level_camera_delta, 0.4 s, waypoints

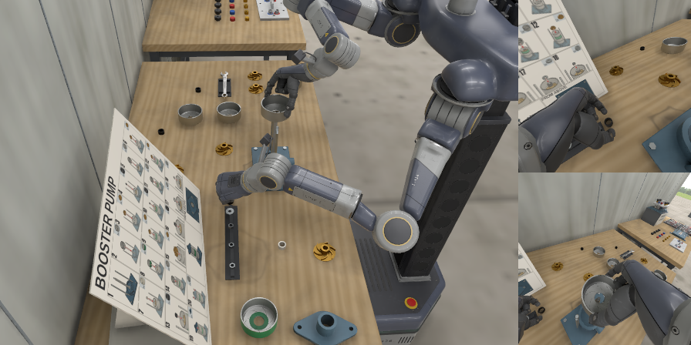R 66 711 992, -32 92 -21, -55 0 83, 53, tips 15 1 125, 15 93 126, 7 44 63, -10 43 56, -22 42 51. L -50 909 847, 5 92 39, 99 0 -11, 19, tips 15 -23 124, 16 -70 125, 6 -43 74, -10 -40 66, -21 -39 60. Base. Camera 959, 2 70 71, 100 -2 0

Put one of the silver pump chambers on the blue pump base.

R499632501500500500486t502524500i500477500m500500500r500500500l500500500 L500500500500500500499t500500500i500500500m500500500r500500500l501500499 B500500500
